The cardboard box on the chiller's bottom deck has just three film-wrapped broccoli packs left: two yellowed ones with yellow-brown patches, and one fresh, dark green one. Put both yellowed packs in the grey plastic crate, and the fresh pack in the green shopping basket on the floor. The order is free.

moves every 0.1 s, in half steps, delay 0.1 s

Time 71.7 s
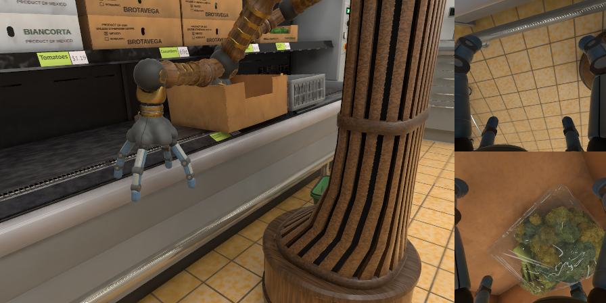C519 R484577649485598514424480562195t500375669i625500669m500629667r375500669e579459676 L445585455492600500520501598195t500610679i610500679m500390679r390500679e497515547

R503504499m500493504e497506496
R477510517498500499500m500493504e483508489
R466512527m500493504
R464510531m500497502
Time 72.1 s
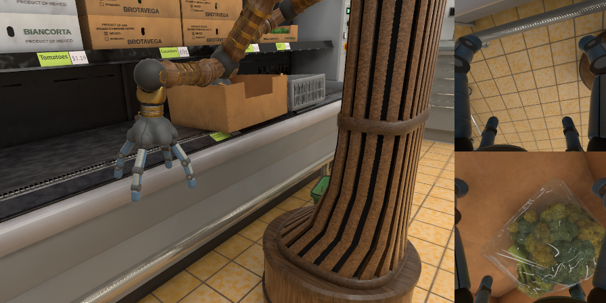C519 R483579650485598513424480562195t500375669i625500669m500623670r375500669e579459676 L445585455492600500520501598195t500610679i610500679m500390679r390500679e497515547

R470508527499500502500m500501499
R477506522m500503498
R489502512
Rm500502499
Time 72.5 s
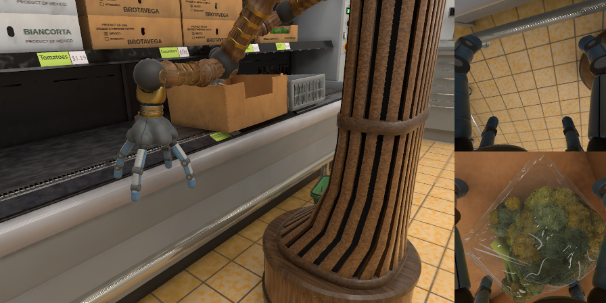C519 R476581656485598512424481562195t500375669i625500669m500624670r375500669e575462673 L444585455492600500520501598195t500610679i610500679m500390679r390500679e497515547

hold
Rt500504504i495500504m500497503r506500504
Rm500496503
Rt500504504i495500504m500495504
